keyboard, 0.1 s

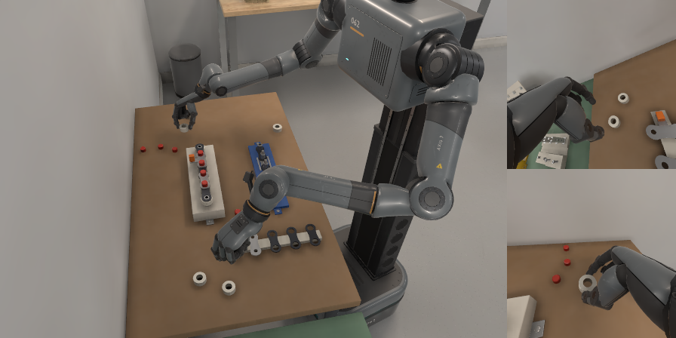R -279 955 1247, -9 88 -47, -94 8 33, 16, tips 15 24 123, 25 68 125, 6 44 66, -13 41 58. L -64 857 594, 0 100 0, 82 0 58, 30, tips 17 -14 124, 26 -78 125, 6 -44 75, -13 -40 67. Base. Camera 1012, -1 69 72, 100 2 0

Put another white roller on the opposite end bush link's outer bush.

R> d22 r3 s7 q3 x15 thumb 0 1 0 ring 0 1 -1 L> x1
